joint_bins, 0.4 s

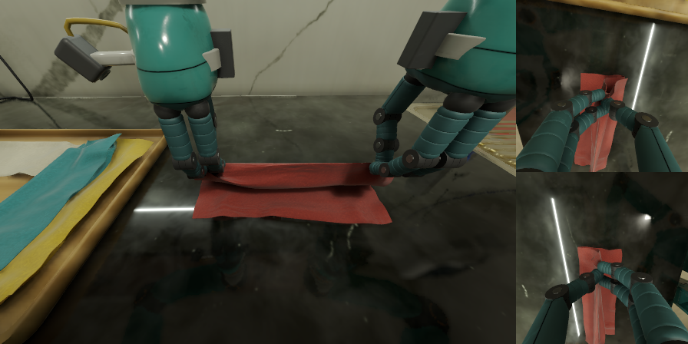R joints 89 63 -86 128 84 -75 -97, 351 -155 924, 7 0 -100, -100 -3 -7, 0, tips 0 -6 144, 12 2 145, -12 1 146. L joints 107 44 -103 117 -89 61 96, 362 62 914, 6 0 -100, 100 7 6, 0, tips 0 7 145, 12 -4 146, -12 4 145. Torso joints 489. Base. Head 0 42. Camera 192 0 1053, 74 0 -67, 0 -100 0

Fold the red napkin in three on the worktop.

118 125 121 140 106 132 145 0 128 128 128 128 128 128 128 128 128 122 123 123 138 108 123 148 0 128 128 128 128 128 128 128 128 128 128 128 128 128 128 128
